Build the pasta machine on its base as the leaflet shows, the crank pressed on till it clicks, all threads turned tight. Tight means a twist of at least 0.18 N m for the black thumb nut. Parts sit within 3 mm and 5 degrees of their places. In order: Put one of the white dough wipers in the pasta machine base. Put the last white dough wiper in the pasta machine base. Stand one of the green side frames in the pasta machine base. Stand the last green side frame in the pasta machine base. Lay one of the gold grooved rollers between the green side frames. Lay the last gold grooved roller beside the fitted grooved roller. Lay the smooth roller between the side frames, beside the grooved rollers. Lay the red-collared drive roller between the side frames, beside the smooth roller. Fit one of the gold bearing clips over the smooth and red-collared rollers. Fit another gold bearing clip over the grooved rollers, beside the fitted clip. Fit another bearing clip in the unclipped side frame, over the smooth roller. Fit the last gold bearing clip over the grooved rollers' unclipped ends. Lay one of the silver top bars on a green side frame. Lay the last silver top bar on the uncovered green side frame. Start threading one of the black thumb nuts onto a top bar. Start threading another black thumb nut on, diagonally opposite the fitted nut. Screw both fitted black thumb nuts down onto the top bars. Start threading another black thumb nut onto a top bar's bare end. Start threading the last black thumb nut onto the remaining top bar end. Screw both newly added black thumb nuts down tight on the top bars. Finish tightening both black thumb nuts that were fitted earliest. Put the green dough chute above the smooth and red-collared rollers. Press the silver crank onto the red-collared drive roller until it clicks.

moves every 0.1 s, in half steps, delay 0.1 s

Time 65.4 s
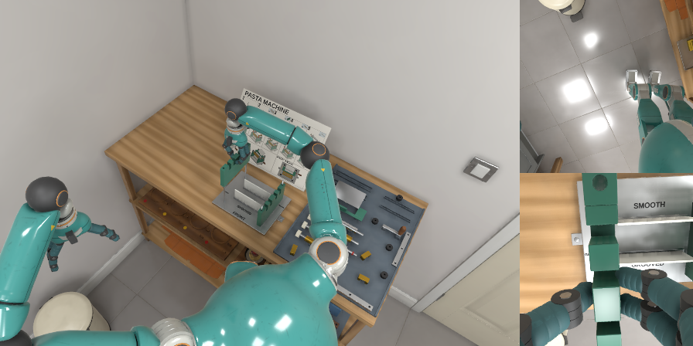C551 R495757475502600498583497445012t500485645i512514646m488514646e559713442 L406710352499600499586501551126t500575645i512426647m488426647e396688288

hold
R500508498
R500520500
R500526500
R500522500
R500512498
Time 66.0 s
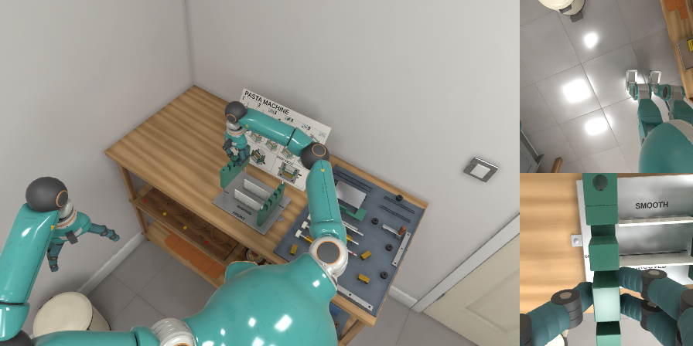C551 R495762475502600498583497445012t500485645i512514646m488514646e560715442 L406710352499600499586501551126t500575645i512426647m488426647e396688288

R500502498
hold
R500498500
R500502500
R500520500
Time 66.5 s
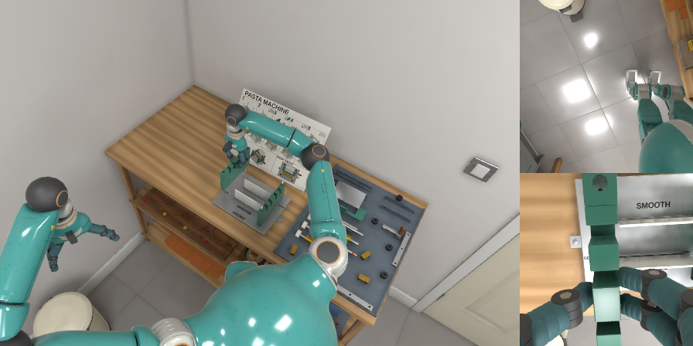C551 R495763475502600498583498445012t500485645i512514646m488514646e560716442 L406710352499600499586501551126t500575645i512426647m488426647e396688288

R500540498
R502556498
R500560500
R500562498
R500560498
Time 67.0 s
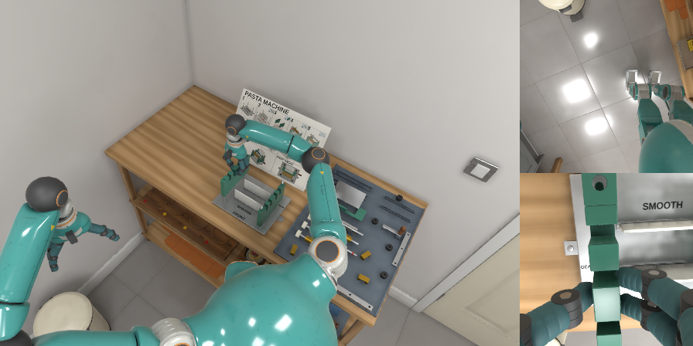C551 R495776475502600498583497445012t500485645i512514646m488514646e561721443 L406710352499600499586501551126t500575645i512426647m488426647e396688288

R500548498
R500538498
R500526498
R500518498
R500510498
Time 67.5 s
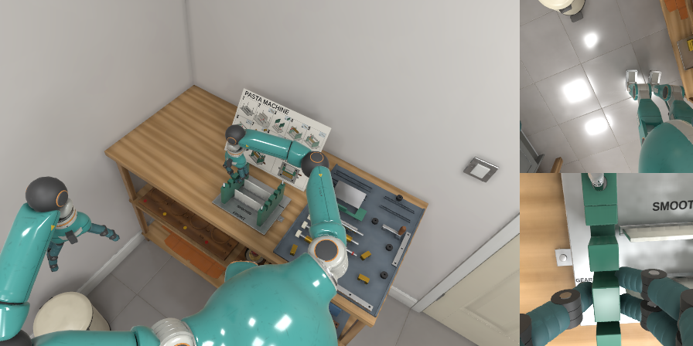C551 R495788475502600498583498445012t500485645i512514646m488514646e562727444 L406710352499600499586501551126t500575645i512426647m488426647e396688288

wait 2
R500502498t500510496i500492497m500491497
Rt500501500i500499500m500499500
Rt500499500i500501500m500501500
Rt500498500i500503500m500503500
Rt500497500i500504500m500504500
R500500500502500500500t500496500i500505500m500505500
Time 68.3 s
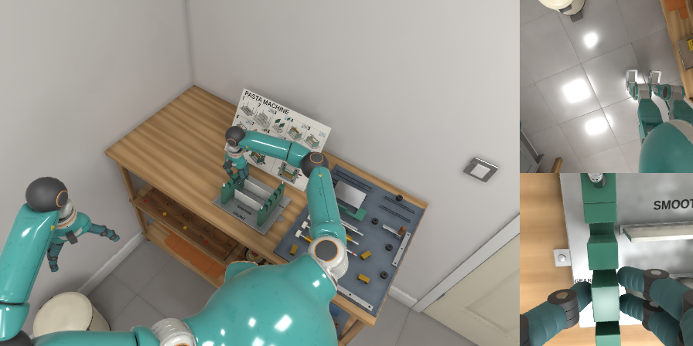C551 R495788474502600498583497445017t500482645i512516646m488516646e562728444 L406710352499600499586501551126t500575645i512426647m488426647e396688288

Rt500496500
Rt500497500i500503500m500503500
Rt500498500
hold
R500484500
R500458500
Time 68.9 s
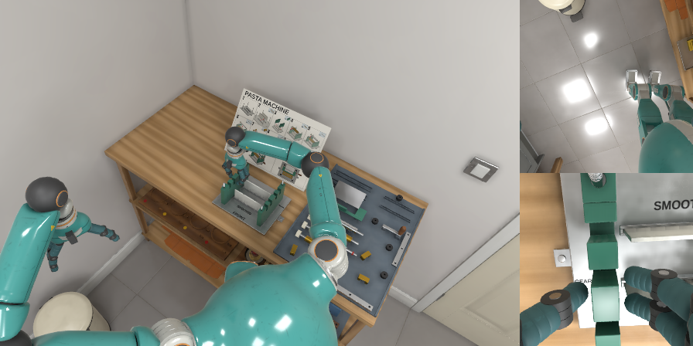C551 R495788474502600499583498445027t500477645i512521646m488521646e562727444 L406710352499600499586501551126t500575645i512426647m488426647e396688288

R500428500
R500408500
R500406498
R500418500
R500444500
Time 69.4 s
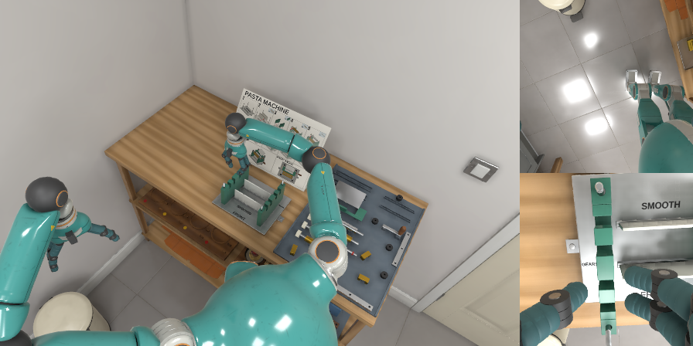C551 R495767474502600499583498445027t500477645i512522646m488521646e561717442 L406710352499600500586501551126t500575645i512426647m488426647e396688288

R500474500
hold
hold
hold
B503503493
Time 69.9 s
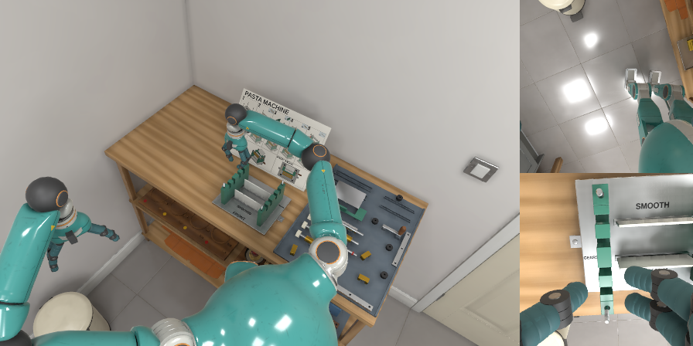C551 R495762474502600499583498445027t500477645i512522646m488521646e560716442 L406710352499600499586501551126t500575645i512426647m488426647e396688288

B508509482
B515516469
B521522458
B525527448
B529530441
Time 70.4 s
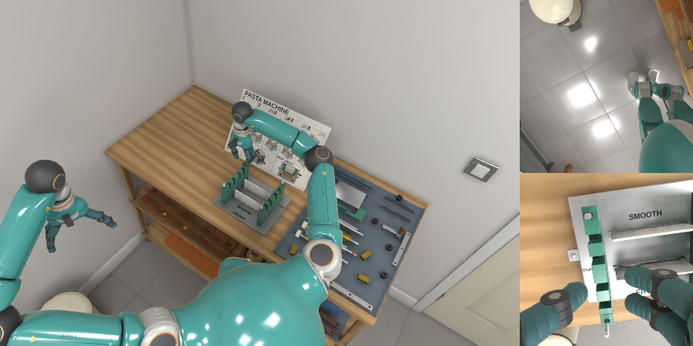C551 R501762478502600499577498437027t500477645i512522646m488521646e562716440 L400710366499600500591501542126t500575645i512426647m488426647e386688300

B532532435
B533532433
B532532434
B531531437
B528528443
